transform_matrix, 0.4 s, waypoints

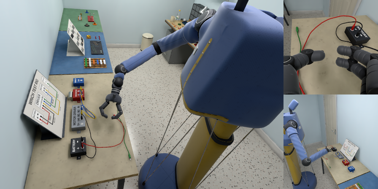R 581 24 114, 3 83 -56, 100 1 7, 24, tips 0 -24 159, 15 22 160, -15 23 160. Base. Camera 407 807 1017, -1 -77 -64, -99 -9 13
matrix: -0.063 0.998 0.032 0.581 0.558 0.009 0.829 0.024 0.827 0.070 -0.558 0.114; gripper: 0.024; thumb: 0.000 -0.024 0.159; index: 0.015 0.022 0.160; middle: -0.015 0.023 0.160
base: 0.000 0.000 0.000

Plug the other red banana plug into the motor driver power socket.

matrix: -0.145 0.987 -0.069 0.570 0.880 0.160 0.447 -0.038 0.453 0.004 -0.892 0.105; index: 0.015 0.022 0.161; middle: -0.015 0.022 0.160
